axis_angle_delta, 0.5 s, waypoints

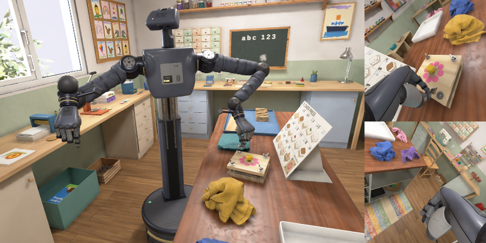R 578 -445 294, 0 -1 -100, 100 0 0, 0, tips 21 44 80, 17 48 125, 6 43 74, -10 40 66, -22 39 60. L 410 300 102, 9 -2 -100, -98 -17 -8, 0, tips 16 -41 124, 17 -53 125, 6 -45 63, -10 -43 56, -22 -41 51. Base. Camera 1393 -238 629, -92 20 -34, 23 97 -5

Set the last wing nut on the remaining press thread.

right position: -0.1 -0.1 0.0; thumb: 0.0 0.0 0.0; index: 0.0 0.0 0.0; middle: 0.0 0.0 0.0; ring: 0.0 -0.1 0.1; little: 0.0 0.0 0.0
left position: 0.0 0.0 -0.6; rotation: 0.52 -0.82 0.25 0.1; gripper: 0.0; thumb: 0.3 -1.5 -0.6; index: 0.2 1.6 -0.7; middle: 0.0 0.0 0.0; ring: 0.0 0.0 0.0; little: 0.1 0.1 0.1
base: 0.0 0.0 0.0
